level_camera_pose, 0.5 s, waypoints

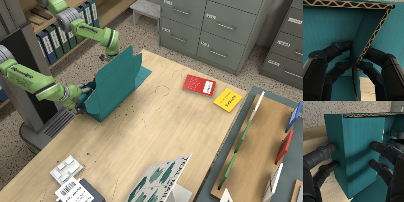R -277 865 709, 32 83 46, 48 -56 67, 55, tips 18 -36 146, 18 35 146, -18 36 146, -18 -36 146. L -145 913 869, 10 99 -6, 57 0 82, 0, tips 17 5 146, 18 -8 146, -18 -5 145, -18 8 146. Base. Camera 934, 1 77 64, 100 -1 0
R431716427532583546548444567055t500500500i500500500m500500500r500500500 L464728467510599494557500582000t500500500i500500500m500500500r500500500 B500500500

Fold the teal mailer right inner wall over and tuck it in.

R431723428508599511558486580039t500507499i500491499m500492499r500510499 Lt501477486i500532480m500527482r500469481
